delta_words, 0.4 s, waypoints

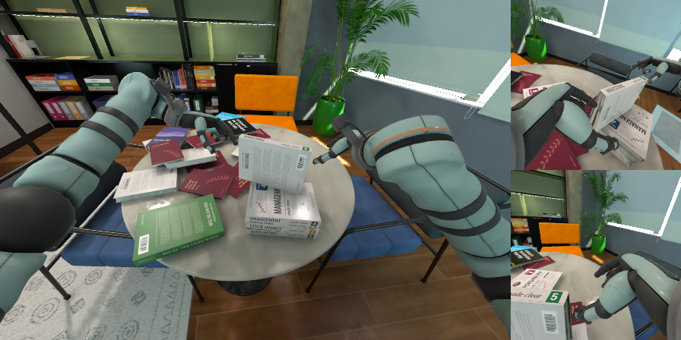R 169 222 357, -45 73 50, 63 -14 77, 41, tips 13 3 104, 13 76 106, 5 37 63. L -71 222 379, 59 56 -58, -63 -14 -77, 41, tips 13 -3 104, 13 -75 106, 5 -37 62. Base. Head -4 15. Camera 1159, 2 62 79, 100 -3 0

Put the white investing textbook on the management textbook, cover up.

R left 9 away 3 close 1t501500500m500500500 L right 8 near 4 close 1t501500500i501500500m500500500 B500500500 E501500
